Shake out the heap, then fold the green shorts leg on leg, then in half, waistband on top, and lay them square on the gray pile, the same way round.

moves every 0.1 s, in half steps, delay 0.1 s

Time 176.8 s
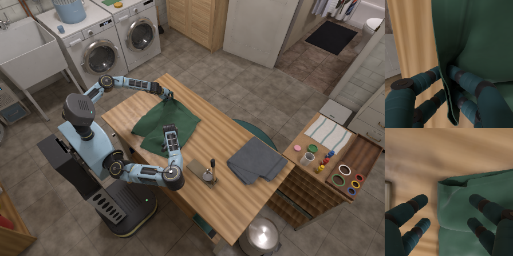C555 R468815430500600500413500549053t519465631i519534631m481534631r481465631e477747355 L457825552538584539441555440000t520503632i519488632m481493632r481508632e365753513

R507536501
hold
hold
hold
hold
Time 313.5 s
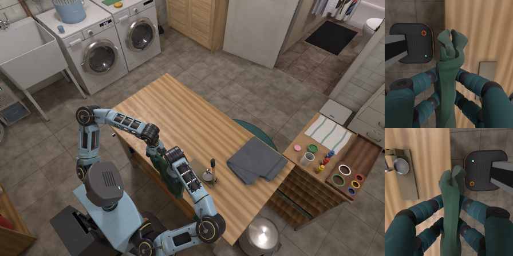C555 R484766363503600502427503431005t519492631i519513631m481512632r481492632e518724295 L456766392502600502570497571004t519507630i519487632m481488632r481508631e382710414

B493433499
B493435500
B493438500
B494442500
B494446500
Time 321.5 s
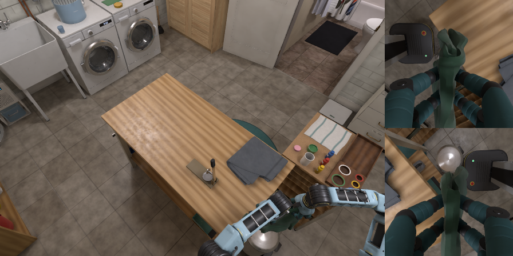C555 R618766325500600504515504401004t519493630i519513631m481512632r481492632e693724315 L578766319499600503482496598004t518507630i519487632m481488632r481507631e518710271

B502497502
hold
B501499501
hold
hold
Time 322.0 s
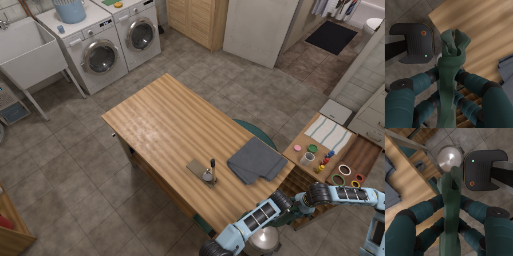C555 R618766326500600504516504401004t519493630i519513631m481512632r481492632e693724316 L579766320499600503481496598004t518507630i519487632m481488632r481507631e518710271

hold
B500499501
B501498502
hold
B502498501
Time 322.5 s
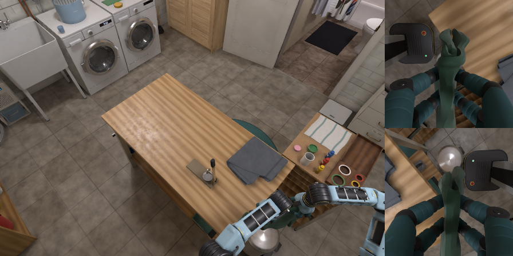C555 R618766326500600504516504401004t519493630i519513631m481512632r481492632e693724317 L579766320499600504480496598004t518507630i519487632m481488632r481507631e519710271

B502498502
B502497503
B501497503
B502497503
B502497503
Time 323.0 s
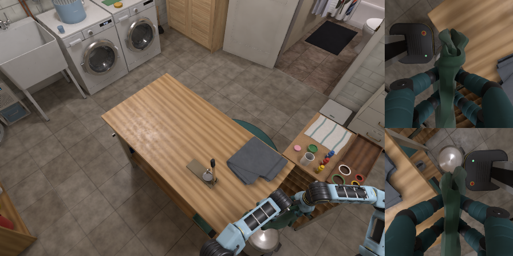C555 R618766328500600504517504402004t519493630i519513631m481512632r481492632e694724319 L579766321499600503480496598004t518507630i519487632m481488632r481507631e520710271

B502496503
B502496503
B503496503
B503496504
B503496504
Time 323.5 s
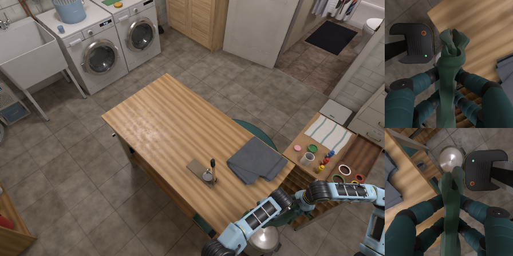C555 R619766329499600504518504402004t519493630i519513631m481512632r481492632e694724322 L580766322499600504479496598004t518507630i519487632m481488632r481507631e521710272

B503495504
B503495504
B503495504
B499502498
hold
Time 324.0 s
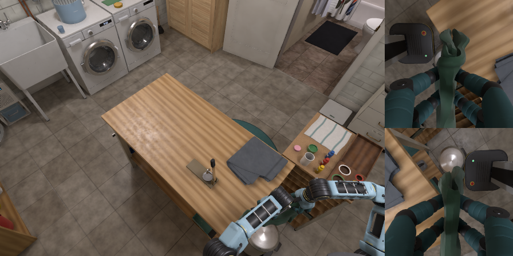C555 R619766331499600504519504402004t519493630i519513631m481512632r481492632e695724324 L581766323499600503477496597004t518507630i519487632m481488632r481507631e522710272

hold
hold
hold
hold
hold
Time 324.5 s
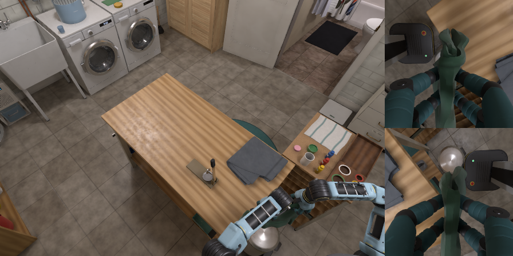C555 R619766330500600504519504402004t519493630i519513631m481512632r481492632e695724323 L580766322499600504478496597004t518507630i519487632m481488632r481507631e521710272

hold
hold
hold
hold
hold
